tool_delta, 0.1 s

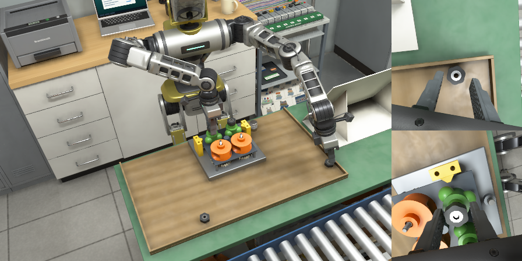R -30 931 1062, 0 100 0, -28 0 96, 40. L 376 1001 955, 24 97 1, 3 0 -100, 41. Base. Camera 1065, -6 66 75, 100 9 0

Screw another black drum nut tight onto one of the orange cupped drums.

R500500500500500446500 L497500513
